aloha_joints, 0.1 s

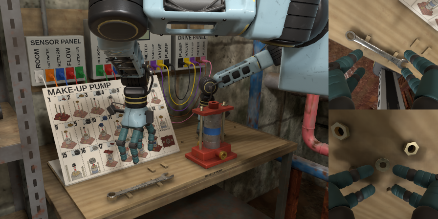R joints 62 37 -93 77 -109 66 111, 493 -202 13, 0 0 -100, -40 92 0, 26, tips 18 -21 109, 19 21 109, -19 21 109, -19 -21 109. L joints 99 52 -126 107 -94 60 -19, 439 238 122, 1 -1 -100, 29 -96 1, 68, tips 18 43 131, 19 -42 131, -19 -42 131, -19 42 131. Torso joints 794. Base. Camera -110 757 464, 63 -73 -28, -76 -65 0
[1.724, 0.907, -2.197, 1.871, -1.636, 1.051, -0.329, 0.61, 0.018, 0.043, 0.131, 0.019, -0.042, 0.131, -0.019, -0.042, 0.131, -0.019, 0.042, 0.131, 1.074, 0.639, -1.624, 1.337, -1.900, 1.144, 1.936, 0.23, 0.018, -0.021, 0.109, 0.019, 0.021, 0.109, -0.019, 0.021, 0.109, -0.019, -0.021, 0.109, 0.794, 0.000, 0.000, 0.000]

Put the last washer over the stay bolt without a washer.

[1.724, 0.907, -2.197, 1.871, -1.636, 1.051, -0.329, 0.61, 0.018, 0.042, 0.131, 0.019, -0.042, 0.131, -0.019, -0.042, 0.131, -0.019, 0.042, 0.131, 1.060, 0.626, -1.627, 1.312, -1.907, 1.125, 1.931, 0.23, 0.018, -0.022, 0.110, 0.019, 0.021, 0.109, -0.019, 0.020, 0.108, -0.019, -0.020, 0.109, 0.794, 0.000, 0.000, 0.000]
